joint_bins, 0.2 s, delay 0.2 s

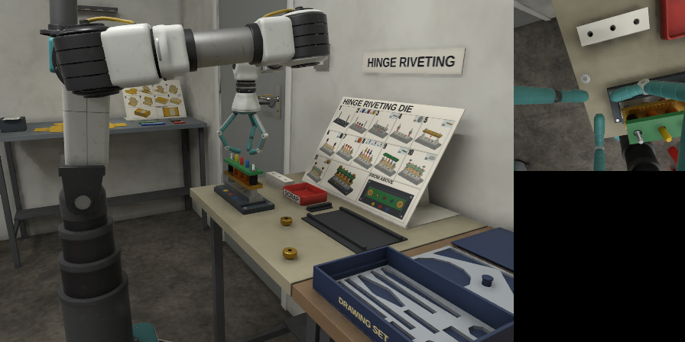R joints 103 14 -98 94 -84 82 31, 464 95 84, 1 3 -100, -66 -75 -2, 32, tips 0 -23 167, 19 11 168, -20 11 168. Torso joints 280. Base. Camera 28 -931 356, 40 88 -27, 91 -42 0

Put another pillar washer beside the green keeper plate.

120 126 123 124 121 122 130 47 128 128 128 128 128 128 128 128 128 128 128 128 128
